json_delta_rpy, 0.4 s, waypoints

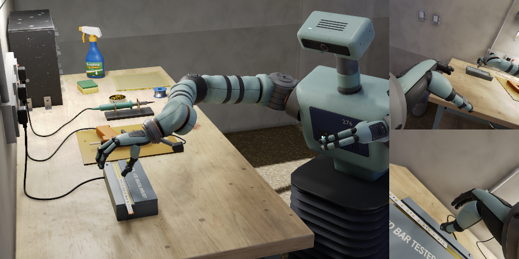R 799 -224 977, 47 -20 -86, 78 -35 51, 49, tips 13 8 105, 18 69 105, 4 70 106. L 455 164 1064, 10 -88 -46, -99 -7 -9, 81, tips 13 10 103, 18 -89 104, 3 -89 105. Camera 1465 753 1551, -64 -67 -38, -72 70 -1

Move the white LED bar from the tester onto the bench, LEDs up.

{"right": {"position": {"x": 9.1, "y": 92.1, "z": -1.0}, "rotation": {"roll": -0.5, "pitch": -0.7, "yaw": -3.3}, "grip": 0.42, "thumb": {"thumb_x": 0.0, "thumb_y": 6.0, "thumb_z": 0.0}, "index": {"index_x": 0.0, "index_y": -7.5, "index_z": 0.0}, "middle": {"middle_x": 0.0, "middle_y": -8.7, "middle_z": 0.0}}, "left": {"position": {"x": 0.2, "y": 0.8, "z": -0.3}}}
